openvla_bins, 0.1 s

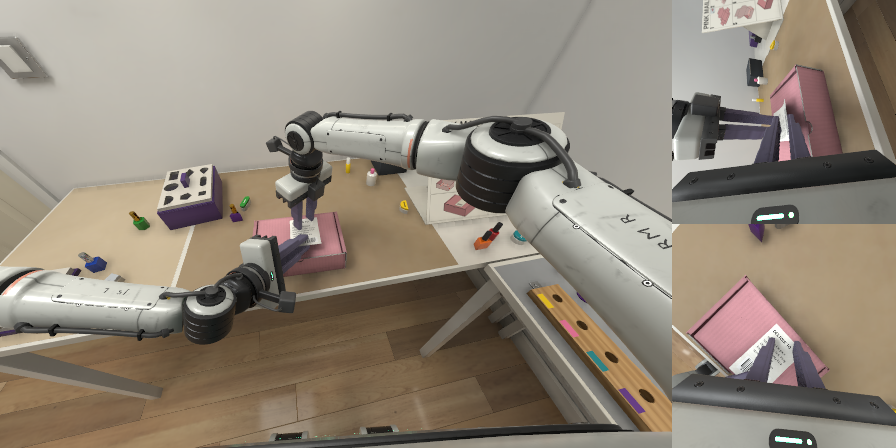R -87 -11 608, -13 59 80, 66 -55 52, 34. L -81 46 540, 37 -30 88, 8 95 30, 14. Base. Head -3 47. Camera 1323, 0 -68 -73

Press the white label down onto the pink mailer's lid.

128 128 128 128 128 128 68 129 134 125 128 128 128 28 128 128 128 128 128
